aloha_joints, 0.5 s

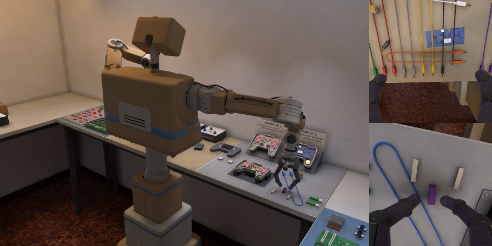R joints 95 81 -121 98 -63 -3 8, 269 -536 37, 0 1 -100, -13 99 1, 28, tips 0 -23 146, 0 22 146. L joints 128 47 -126 127 -70 16 -105, 316 314 202, 0 0 -100, 0 -100 0, 126, tips 0 75 146, 0 -74 147. Torso joints 582. Base. Camera -980 -937 793, 74 58 -35, 61 -79 0
[2.236, 0.821, -2.195, 2.220, -1.220, 0.274, -1.832, 1.00, 0.000, 0.075, 0.146, 0.000, -0.074, 0.147, 1.653, 1.419, -2.117, 1.706, -1.098, -0.045, 0.142, 0.22, 0.000, -0.023, 0.146, 0.000, 0.022, 0.146, 0.582, 0.000, 0.000, 0.000]

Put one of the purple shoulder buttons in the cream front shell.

[2.236, 0.822, -2.195, 2.221, -1.220, 0.274, -1.832, 1.00, 0.000, 0.075, 0.146, 0.000, -0.074, 0.147, 1.591, 1.381, -2.134, 1.679, -1.020, -0.049, 0.149, 0.09, 0.000, -0.013, 0.146, 0.000, 0.014, 0.146, 0.582, 0.000, 0.000, 0.000]
